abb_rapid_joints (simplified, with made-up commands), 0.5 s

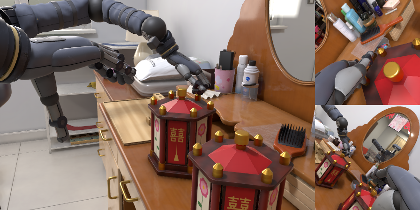R joints 77 109 -69 123 146 -42 -53, 400 -330 323, 34 37 -86, 58 64 50, 96, tips 15 -12 123, 21 106 124, 4 106 125, -13 107 122, -28 104 102. L joints 101 37 -106 96 68 -54 54, 621 120 188, 1 0 -100, -96 27 -1, 0, tips 64 -96 80, 23 -68 97, 5 -70 103, -13 -66 99, -31 -59 85. Torso joints 649. Base. Camera 464 -749 462, 7 94 -32, 100 -7 1
T_ROB_R: MoveAbsJ [77.1,109.2,-69.4,123.4,146.0,-42.1,-53.3], v10, fine, tool0;
T_ROB_R: g_MoveTo 96.0;
T_ROB_R: Set_thumb [15.0,-12.1,123.1];
T_ROB_R: Set_index [21.1,105.7,124.2];
T_ROB_R: Set_middle [4.0,106.3,125.3];
T_ROB_R: Set_ring [-12.5,106.7,121.6];
T_ROB_R: Set_little [-28.1,104.4,102.2];
T_ROB_L: MoveAbsJ [101.0,37.2,-105.7,96.3,67.9,-54.2,53.9], v10, fine, tool0;
T_ROB_L: g_MoveTo 0.0;
T_ROB_L: Set_thumb [64.4,-95.5,79.5];
T_ROB_L: Set_index [22.7,-67.9,97.5];
T_ROB_L: Set_middle [4.8,-70.3,103.3];
T_ROB_L: Set_ring [-12.8,-65.8,98.9];
T_ROB_L: Set_little [-30.5,-59.0,84.8];
Set_torso [648.8];
Set_base [0.0,0.0,0.0];

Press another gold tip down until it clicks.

T_ROB_R: MoveAbsJ [77.1,109.2,-69.7,123.5,146.1,-42.0,-53.5], v10, fine, tool0;
T_ROB_R: Set_thumb [14.9,-12.0,123.1];
T_ROB_L: MoveAbsJ [97.8,36.6,-106.6,94.9,65.5,-52.4,54.8], v40, fine, tool0;
T_ROB_L: Set_thumb [64.7,-95.4,79.5];
T_ROB_L: Set_index [21.9,-68.8,99.2];
T_ROB_L: Set_middle [5.1,-70.8,104.9];
T_ROB_L: Set_ring [-12.1,-65.5,98.8];
T_ROB_L: Set_little [-30.7,-59.4,84.9];
